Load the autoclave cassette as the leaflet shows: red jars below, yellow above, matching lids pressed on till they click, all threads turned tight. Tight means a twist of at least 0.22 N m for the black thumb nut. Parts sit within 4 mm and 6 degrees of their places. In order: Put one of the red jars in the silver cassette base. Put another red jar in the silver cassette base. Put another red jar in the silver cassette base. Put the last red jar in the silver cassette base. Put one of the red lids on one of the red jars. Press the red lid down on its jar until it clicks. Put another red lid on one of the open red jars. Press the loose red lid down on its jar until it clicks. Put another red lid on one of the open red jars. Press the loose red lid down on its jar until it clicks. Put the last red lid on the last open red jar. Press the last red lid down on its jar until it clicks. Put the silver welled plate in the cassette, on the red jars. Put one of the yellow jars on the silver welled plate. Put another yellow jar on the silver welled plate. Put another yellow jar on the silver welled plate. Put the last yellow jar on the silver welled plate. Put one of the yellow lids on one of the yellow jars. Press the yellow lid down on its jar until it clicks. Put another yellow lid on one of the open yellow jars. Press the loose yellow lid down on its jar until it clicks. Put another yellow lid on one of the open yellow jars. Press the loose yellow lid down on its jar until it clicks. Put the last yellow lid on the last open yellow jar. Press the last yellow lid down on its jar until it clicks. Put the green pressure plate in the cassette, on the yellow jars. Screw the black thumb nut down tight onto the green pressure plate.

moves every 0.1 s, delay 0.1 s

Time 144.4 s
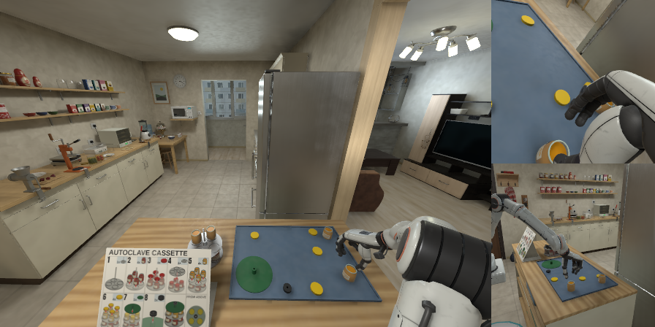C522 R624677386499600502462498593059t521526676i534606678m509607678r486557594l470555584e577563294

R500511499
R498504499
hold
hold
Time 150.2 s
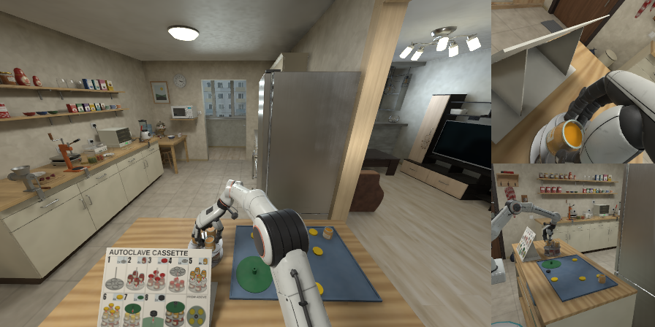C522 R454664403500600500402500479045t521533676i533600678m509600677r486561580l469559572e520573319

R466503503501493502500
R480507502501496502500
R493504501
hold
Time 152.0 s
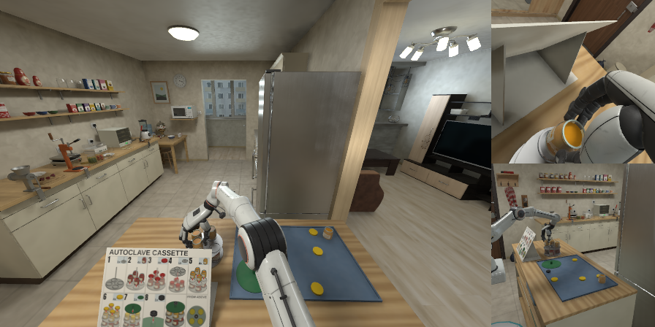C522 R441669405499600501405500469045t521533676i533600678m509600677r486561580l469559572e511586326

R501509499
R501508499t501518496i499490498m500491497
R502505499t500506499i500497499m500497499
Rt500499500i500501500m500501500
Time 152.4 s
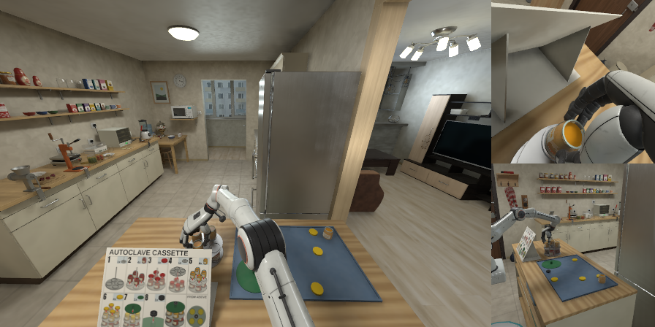C522 R441673405499600500405500469045t521533676i534600678m509600677r486561580l469559572e511587327

R501499499t500499500i500502500
Rt500499500i500502500m500502500
Rt500498500i500502500m500502500
Rt500496500i500504500m500505500r500499502l500499502
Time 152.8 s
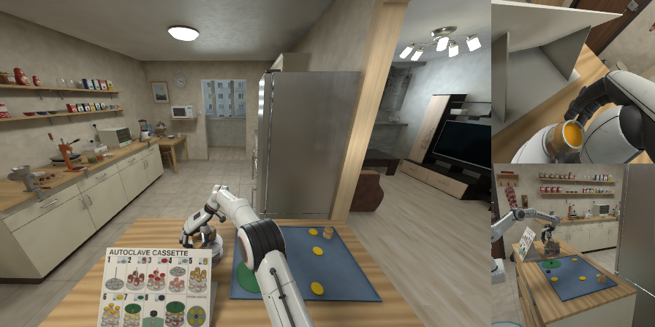C522 R441674405499600501405500469050t521530676i534602678m509602678r486561580l469559572e511587327

Rr500500505
Ri500503500r500497508l500499506
R501493499r500498505l502496506
R501485499r500496506l501498507
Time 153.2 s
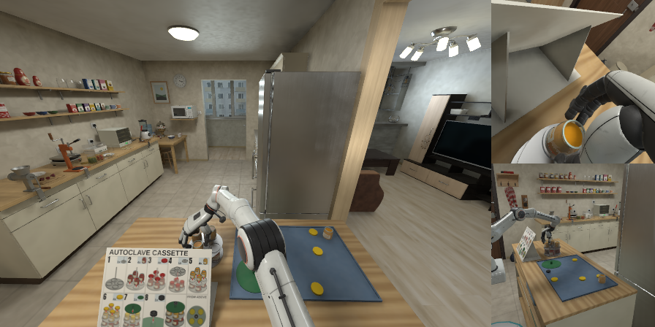C522 R441674405499600500405500469058t521527676i534606678m509606678r486559586l469557577e511587327

R503471499500501500500r500498505l501499506
R506458500500502500500
R515452502500504500500r500500503
R527456505500508500500r500501502l500500501
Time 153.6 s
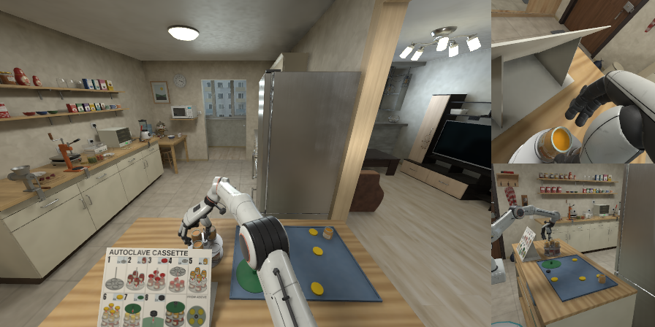C522 R443660405499600501404499471058t521527676i534607678m509607678r486556592l470555584e512583325

R539467508500512500500
R547479509500514500500
R552491511499515500500
R553499511499516500500
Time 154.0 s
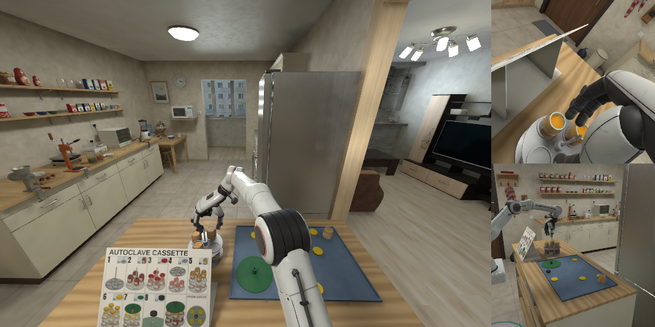C522 R460648409499600501401499489059t521527676i534607678m509607678r486557594l469555584e520573319

R552504511500516499500
R553507511501516499500
R554508511500516499500
R553508511500516500500
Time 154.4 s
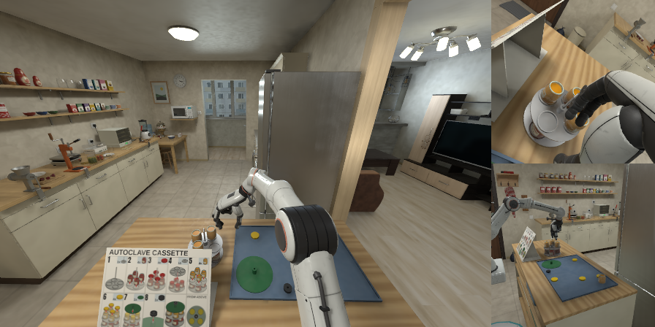C522 R483650414499600501401499514059t521527676i534607678m509607678r486557594l469555584e530567315

R552508511501516500500
R552508511501516499500
R553508511500516499500
R552507511500516499500
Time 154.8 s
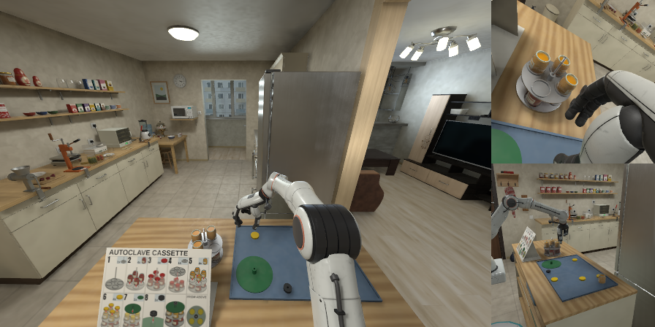C522 R505654419499600501407499538059t521527676i534607678m509607678r486557594l469555584e538564312

R553508511500516499500
R552508511501516499500
R552509511501516499500
R551508511501516499500
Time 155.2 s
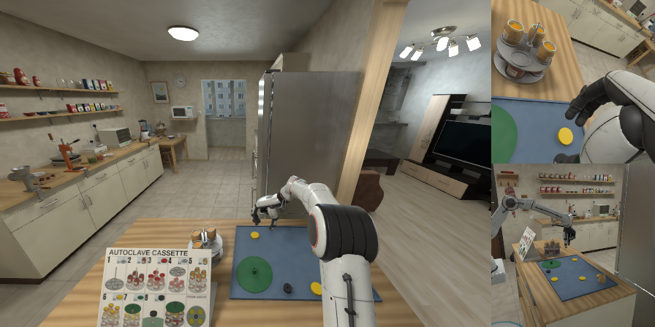C522 R529658425499600500420499560059t521527676i534607678m509607678r486557594l469555584e546564311

R551508511501516499500
R552508511500516499500
R553508511500516499500
R552508511501516499500
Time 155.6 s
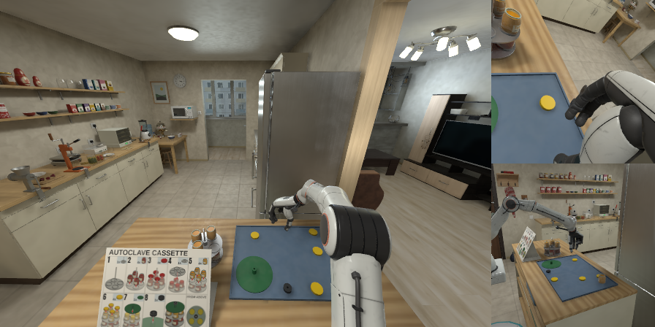C522 R551662430499600500437499578059t521527676i534607678m509607678r486557594l469555584e553565312

R551508512501516499500
R551508512501516499500
R551508512501516498500
R552508511501516498500
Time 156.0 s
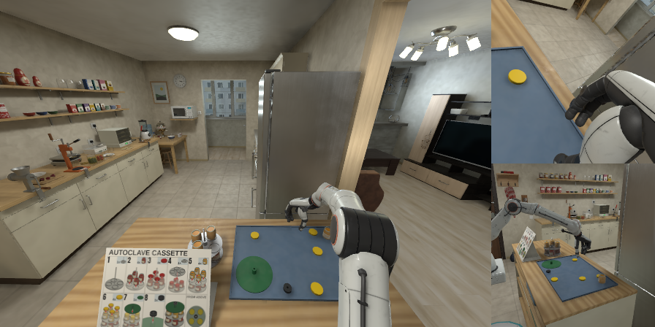C522 R574666435499600500458499591059t521527676i534607678m509607678r486557594l469555584e560569315

R551508512501516499500
R551508512501516499500
R552508512501516499500
R550507512501516499500
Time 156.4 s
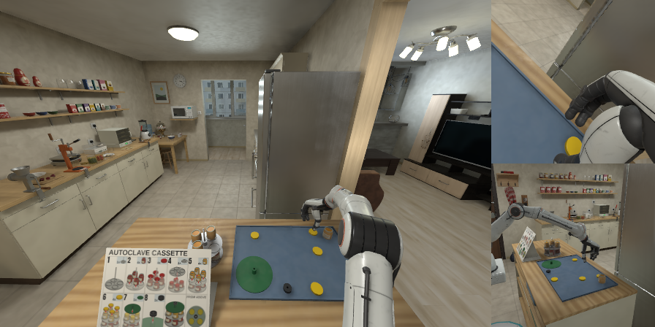C522 R597670440499600500481499598059t521527676i534607678m509607678r486557594l469555584e567575318

R551508512500516498500
R551508512500516498500
R547510511501515499500
R541512510501513498500
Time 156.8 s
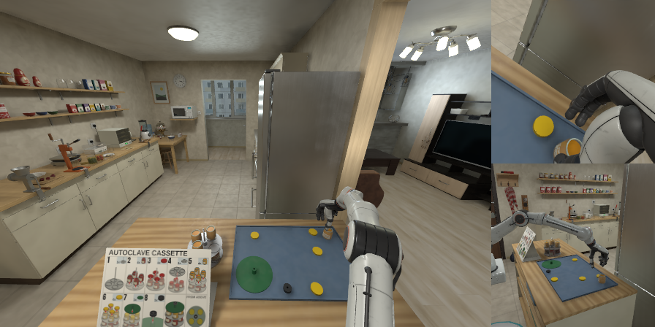C522 R620674445499600500505500600059t521527676i534607678m509607678r486557594l469555584e575586323

R527514507501509498500
R511516504
R501512501
R498505500
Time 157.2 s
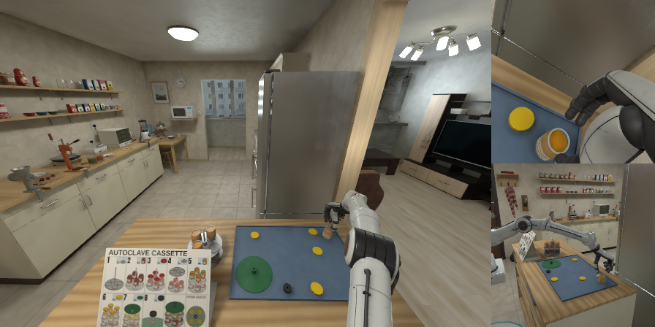C522 R630681448499600500516500599059t521527676i534607678m509607678r486557594l469555584e579595326

hold
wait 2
R499499499
hold
R497499499
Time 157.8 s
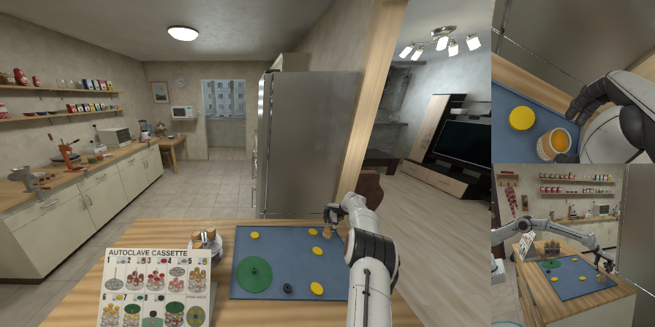C522 R630681448500600501516499599059t521527676i534607678m509607678r486557594l469555584e579595326

hold
hold
hold
R500505498
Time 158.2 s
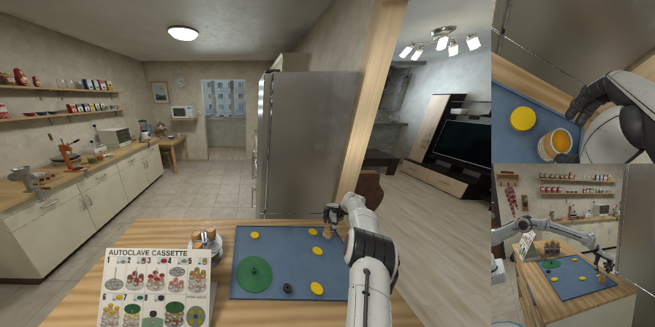C522 R629681448500600501516499599059t521527676i534607678m509607678r486557594l469555584e579595326

R500511498
R499516498
R499517499
R499516499
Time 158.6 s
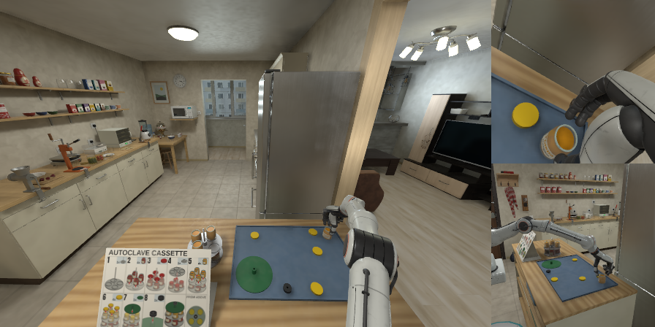C522 R629687447500600500516500599059t521527676i534607678m509607678r486557594l469555584e579596327

R500512499t500502500i500498500m500498500
R499507499t500505500i500495500m500496500
R499504499m500496500
Rt500504500i500496500m500496500
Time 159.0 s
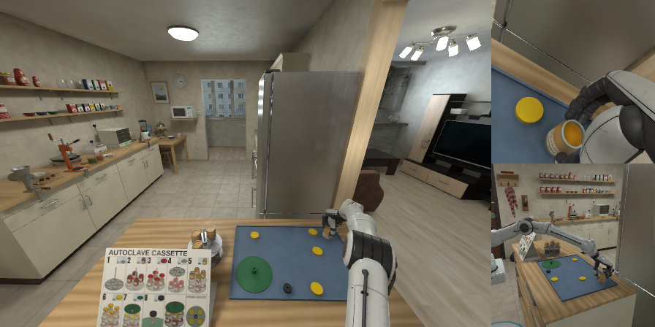C522 R629692448500600500516500599052t521530676i534603678m509604678r486557594l469555584e580599328

Rt500503500i500496500m500496500
Rt500499500i500501500m500501500
Rt501508499i499497500m500497499r500500498l501500499
R499497499t502518496i499492498m500492497r500500496l501501496
R499490499t502524494i499488497m500488496r500500496
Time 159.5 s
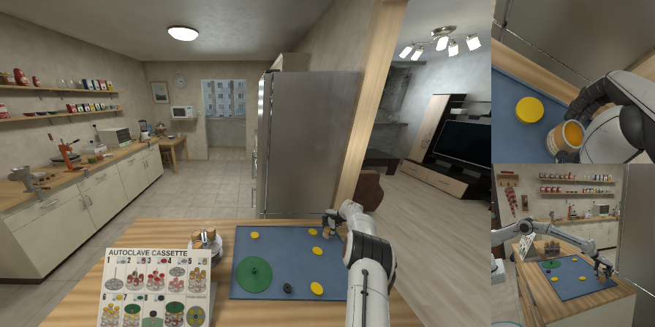C522 R629692448500600500516500599048t521532676i534601678m509601678r486557593l470555584e580599328

R496480498500501500500m500489497r500500496l501501496
R487467496t502523495i498487498m500488497r500500496l501501497
R476459494500502500500r500500496l501501497
R464460492500502500500r500501496l500501497
